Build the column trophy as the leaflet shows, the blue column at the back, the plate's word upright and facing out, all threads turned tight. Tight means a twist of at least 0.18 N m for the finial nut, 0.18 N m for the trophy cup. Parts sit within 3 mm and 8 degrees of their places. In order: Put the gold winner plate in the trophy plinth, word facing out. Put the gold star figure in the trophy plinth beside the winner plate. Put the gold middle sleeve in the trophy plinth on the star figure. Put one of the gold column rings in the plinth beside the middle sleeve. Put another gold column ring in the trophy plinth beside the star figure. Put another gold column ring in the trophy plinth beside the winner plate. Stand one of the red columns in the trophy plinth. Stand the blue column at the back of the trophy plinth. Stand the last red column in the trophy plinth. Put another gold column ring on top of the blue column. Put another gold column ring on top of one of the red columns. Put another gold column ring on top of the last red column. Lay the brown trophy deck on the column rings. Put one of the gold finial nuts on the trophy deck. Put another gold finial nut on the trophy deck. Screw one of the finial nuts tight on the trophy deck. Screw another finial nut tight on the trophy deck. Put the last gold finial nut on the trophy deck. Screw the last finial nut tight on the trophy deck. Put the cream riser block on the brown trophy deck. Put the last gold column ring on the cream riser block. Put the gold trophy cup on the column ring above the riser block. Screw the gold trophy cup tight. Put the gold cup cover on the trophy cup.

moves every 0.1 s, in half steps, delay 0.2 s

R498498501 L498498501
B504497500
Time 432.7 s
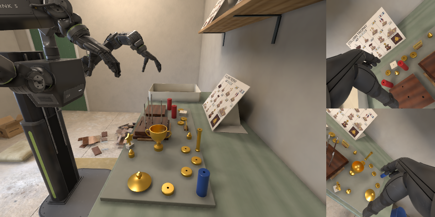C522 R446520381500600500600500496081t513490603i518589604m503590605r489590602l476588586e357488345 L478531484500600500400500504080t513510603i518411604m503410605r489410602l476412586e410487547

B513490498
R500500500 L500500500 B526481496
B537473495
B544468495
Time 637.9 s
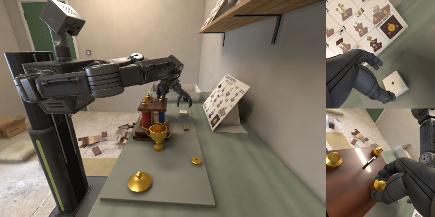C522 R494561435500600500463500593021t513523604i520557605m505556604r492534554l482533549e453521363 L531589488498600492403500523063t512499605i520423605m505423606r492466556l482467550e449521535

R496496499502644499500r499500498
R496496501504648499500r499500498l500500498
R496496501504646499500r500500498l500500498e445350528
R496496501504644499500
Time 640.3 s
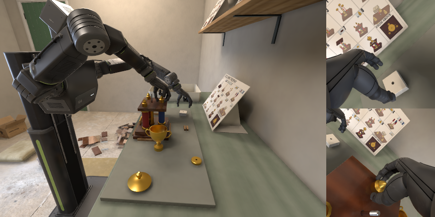C522 R494561435498600499600502505028t512519604i520559605m505559604r492534548l482534544e443490371 L531589488498600492403500523063t512499605i520423605m505423606r492466556l482467550e449521535

R499496498505344496500m500501500r500499503
R503496497506344498500r500500502l500500501
R503498497506344498500i500501500r500500502l500500501
R501498498506342500500l500500501e546604537
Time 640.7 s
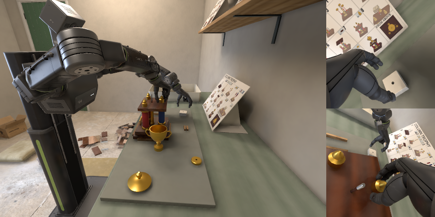C522 R494561435499600497564503577031t513518604i520560606m505561605r492533553l482533548e444502354 L531589488498600492403500523063t512499605i520423605m505423606r492466556l482467550e449521535

R498498499507340502500i500499500r500501502l500500502e548576574
R494498502507368502500t500505500i500494500m500494500e539536582
R493496504507414502500t500510500m500490500
Rt500507500i500499499m500495500
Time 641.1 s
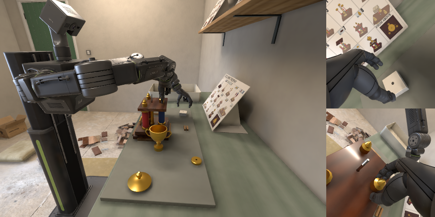C522 R495561434501600497487503599031t513518604i520560606m505561605r492534555l482533549e450519356 L531589488498600492403500523063t512499605i520423605m505423606r492466556l482467550e449521535

R496498499502486501500t500501499i500498499m500501499
R495498497501526502500t501508497i500495498m500500498r500500498l500500498e494488485
R498500499500574500500t501515495i499492498m500496497
R498498499500616500500r500500497l501500498e460440432
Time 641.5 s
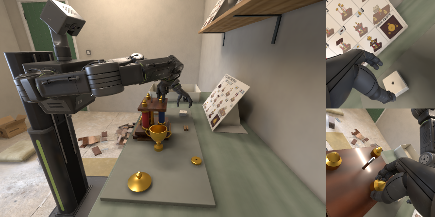C522 R494561435500600500462500592023t513522604i520557605m505556605r492534555l482533550e453520363 L531589488498600492403500523063t512499605i520423605m505423606r492466556l482467550e449521535

R496496499500640500500t502510498i499494499m500496500l501501498
R496496499502648499500t502511498i499493499m500496500r499500498e445376474
R496496501504646499500t502513496i499492498r499500498l500500498
R496498501503644497500t503516495i499491498m500494498r500500498l500500498e439332573
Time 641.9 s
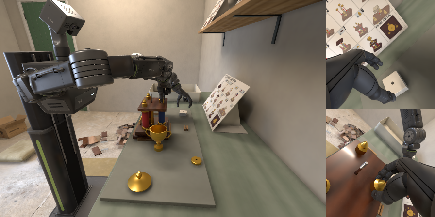C522 R494561435500600498519502598020t512524604i520556605m505555604r492534552l483534547e448513355 L531589488498600492403500523063t512499605i520423605m505423606r492466556l482467550e449521535

R496498499503644497500t503518495i499490498m500493498r500500498e446350604
R498498499501648498500r500501498l500500498e471402604
R498498499501652498500t505518495r500501498e503468586
R499496498501656496500e530512579
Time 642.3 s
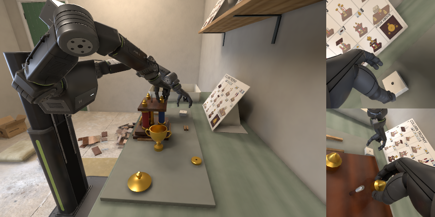C522 R494561435498600499582502557019t511524604i521554605m505555605r492534550l482534545e440490361 L531589488498600492403500523063t512499605i520423605m505423606r492466556l482467550e449521535

R499496498498658494500t506516495i498490497m499491497r500501498l500501499
R500498500497658497500e523508627
R498498501497658497500
R496498501496640499500t502518494m500495497e499504639
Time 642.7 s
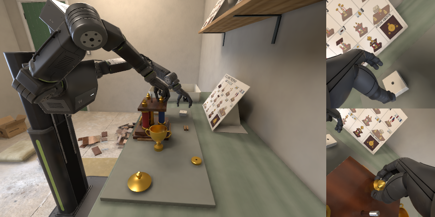C522 R494561435498600501598502480019t513523604i521554606m505554605r492535548l482534543e441486374 L531589488498600492403500523063t512499605i520423605m505423606r492466556l482467550e449521535

R496498501498598499500
R496496501498554499500
hold
hold
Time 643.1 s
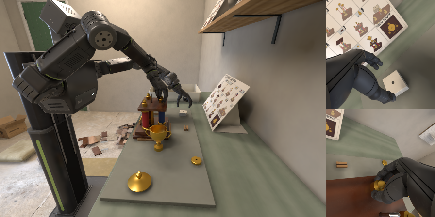C522 R494561435500600501563501422019t512523604i520554605m505554604r492536547l482535543e442486393 L531589488498600492403500523063t512499605i520423605m505423606r492466556l482467550e449521535

Rt504516495i498492497m500494498r500501500
Rt504512497i498493498m500496499
hold
hold
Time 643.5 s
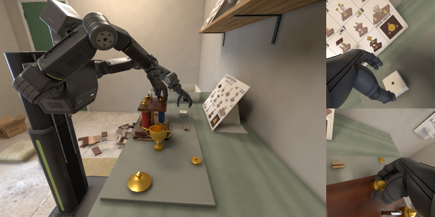C522 R494561435500600500558500419019t512523604i520554605m505554604r492536547l482535543e441486396 L531589488498600492403500523063t512499605i520423605m505423606r492466556l482467550e449521535

R499496498
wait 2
Rt502512497i499493498
R499498498500498500500t501505499i500497499m500498499
Rt500499500i500501500m500501500
R498498499500490500500
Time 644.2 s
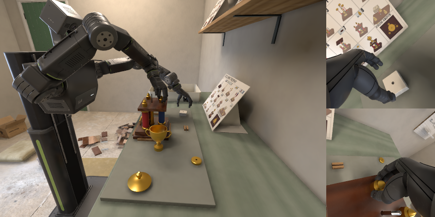C522 R494561435500600500558500419020t513523604i520555606m505554605r492536547l482535543e441486396 L531589488498600492403500523063t512499605i520423605m505423606r492466556l482467550e449521535

R498500499500452500500t501499500i500502500m500502500e506502455
R498500499500408500500t501498500i500503500m500503500
R497500497500372500500t500496500i500505500m500505500
R496498499502354499500r500500503l501498502e512530349
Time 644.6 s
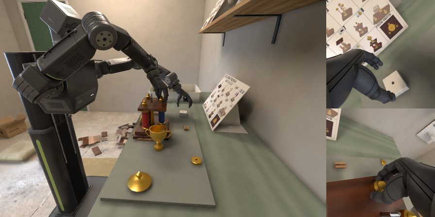C522 R494561435500600500568500426024t513521605i520556606m505557605r492536547l482535543e441486395 L531589488498600492403500523063t512499605i520423605m505423606r492466556l482467550e449521535

R495498497502346499500r500498505l500499504e513554337
R495498497502344499500r500499503l500499503
R497498497502342499500r500498504l500500502
R497498497501342498500r500499504l500500501
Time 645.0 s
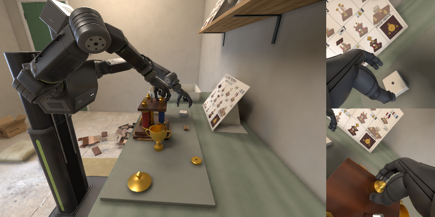C522 R494561435498600500600501492032t513517605i520561606m505561605r492535551l482533546e443488375 L531589488498600492403500523063t512499605i520423605m505423606r492466556l482467550e449521535

R499498496503344497500r500499503l500500501
R501498496505344496500r500500502l500500501
R503498497506344498500t500501500l500500501
R501498498506342500500l500500501e541616512
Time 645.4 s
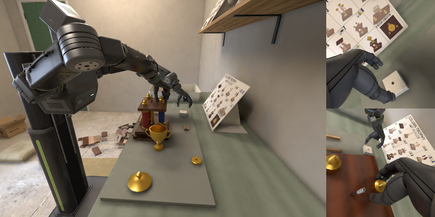C522 R494561435498600497573503569032t513517605i520561606m505561605r492534555l482533547e443500356 L531589488498600492403500523063t512499605i520423605m505423606r492466556l482467550e449521535

R499498498507342502500l500500501e548592555
R496498501507348502500t500503500i500496500m501498500l501500502e546558583
R495498504507386502500t500508500i500494500m501492500
Rt500505500i500496500m500490500e519504553
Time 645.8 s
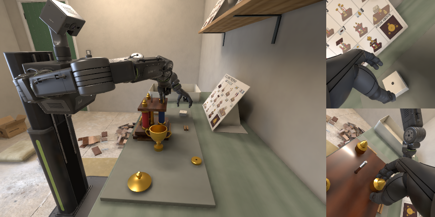C522 R495561434500600497500503600031t513518605i520561606m505561605r492534555l482533549e449517354 L531589488498600492403500523063t512499605i520423605m505423606r492466556l482467550e449521535

Rt500505500i500500499m500495500
R496498499502498501500t500503499i500497499m500500499
R495498497500544500500t500511497i499494499m500498498r500500498l500500499
R497498497500592500500t500511497i499493499m500497498l500500498
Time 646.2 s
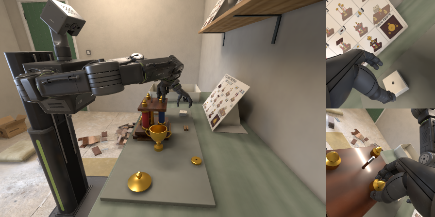C522 R495561435500600500462500592022t513522605i520557605m505555606r492534555l483533550e453520363 L531589488498600492403500523063t512499605i520423605m505423606r492466556l482467550e449521535

R498498499500630500500t501512497m500495499r500500497e456432431
R496496499502646499500t502513496i499493498m500495498l500500498
R496496501504648499500t502515496i499492498m500494498r500500498l500500498
R496496501504646499500t502517494i498491497m499493497r500500498e441340541
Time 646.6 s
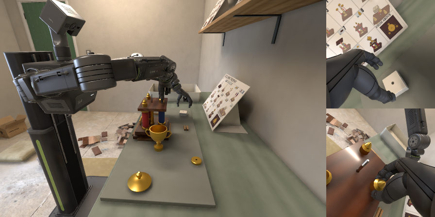C522 R495561435500600498507502600020t512523604i520556605m505555605r492534553l482533548e450515356 L531589488498600492403500523063t512499605i520423605m505423606r492466556l482467550e449521535

R496496501504644499500r500500498l500500498
R496496499504646499500t503518494r500500498e453368608
R498496499501650498500t505518494i499493498m500494498r500500498l500501498e483430596
R499496498501654496500e518492578
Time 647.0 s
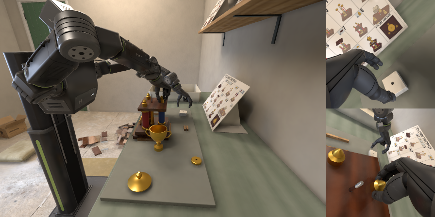C522 R494561435498600499575502566019t511523604i520554605m505554604r492534551l482533546e441493358 L531589488498600492403500523063t512499605i520423605m505423606r492466556l482467550e449521535

R500496500498656494500t505517495i499492498r499501498l500501498e534518584
R500496500498658494500e529514610
R500496500497658497500e519508634
R498496501498656499500t503517495i499493498m500495498r500501499e507506645
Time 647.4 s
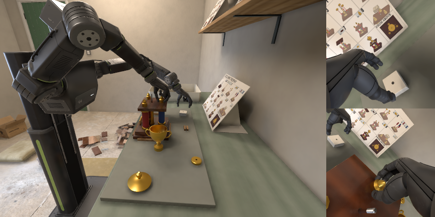C522 R494561435498600500600502492019t512523604i520555605m505554604r492534548l482534544e440486372 L531589488498600492403500523063t512499605i520423605m505423606r492466556l482467550e449521535

R498496501498624499500t502508498i500497499m500498499e499504625
R498496501498578499500t501501500i500501500m500501500r500500501
Rt501499500i500502500m500501500r500499501
Rt502499500i500503500m500502500
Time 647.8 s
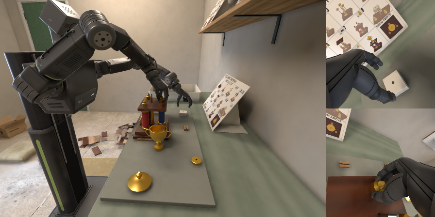C522 R494561435500600501567501426020t511522604i520554605m505554605r492535547l482535543e442486391 L531589488498600492403500523063t512499605i520423605m505423606r492466556l482467550e449521535

R496500499498470501500t502499500i500503500m500502500e508508471
R496500499500422500500t501497500i500504500m500504500
R496500499500380500500
R496498499502358501500r500500501l500500501e507518359
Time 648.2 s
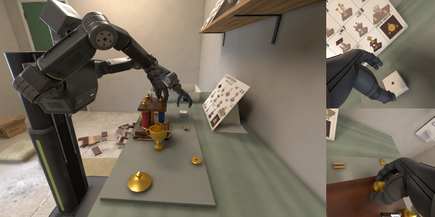C522 R495561435500600500565500424025t512520605i520557605m505557605r492534548l482535543e441486395 L531589488498600492403500523063t512499605i520423605m505423606r492466556l482467550e449521535

R493498498500348500500i500501500m500502500r500500503l500499503e513548339
R496498499502344499500l501498503
R497498497501342498500i500501501l501499504
R499498496502342499500r500501503
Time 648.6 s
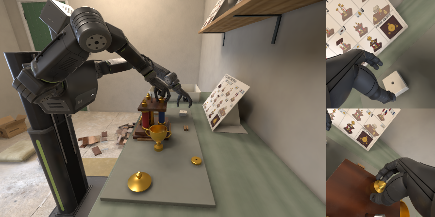C522 R494561435499600499599501486031t512517605i520560605m505560605r492534550l482534545e442488377 L531589488498600492403500523063t512499605i520423605m505423606r492466556l482467550e449521535

R499498496503342497500i500501500r500500503l500500503
R499496496504344499500
R503496497506344498500r500500502
R501498498506344498500l500500501e540620501
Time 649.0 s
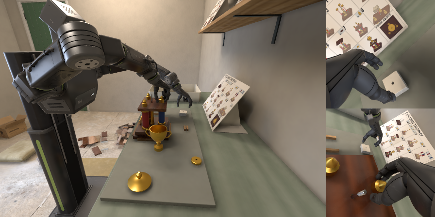C522 R494561435498600498577503564032t512517605i520561605m505561605r492534554l482533549e444499356 L531589488498600492403500523063t512499605i520423605m505423606r492466556l482467550e449521535

R499500498506342500500r500500501e544600540
R498498501507342502500t501502500i500499500e547568578
R494498502507372502500t501507500i500494500m501494501
R495496504t500509500i500491500m501492501e525512561
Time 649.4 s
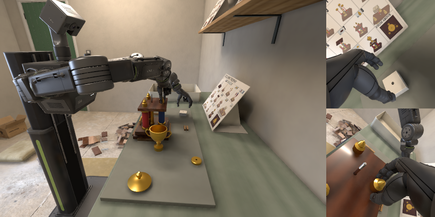C522 R495561434500600497506503600032t512517605i520561605m505561605r492534555l482533550e448516353 L531589488498600492403500523063t512499605i520423605m505423606r492466556l482467550e449521535

Rt500506499i499497500m500498500e512498534
R496498499502488501500t501510497i499497499m500498498r500500498l500500498
R495498497501530502500t501517494i499495498m499496497l501500498
R498498499500578500500t501516495i499494498r500500498
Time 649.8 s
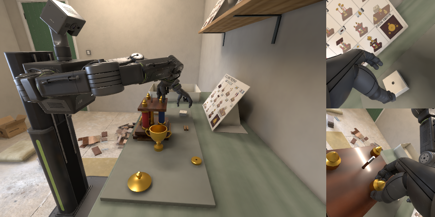C522 R495561435500600500462500593022t513522605i520557606m505556605r492534555l482533550e453520363 L531589488498600492403500523063t512499605i520423605m505423606r492466556l482467550e449521535

R496496499500620500500t501516495i499491498m500492498r500500498l501500498e460442432
R496496501502642499500m500493498r500500498
R496496501504648499500r500500498l500500498e444372478
R496496501504646499500t502516495r500500498l500500498
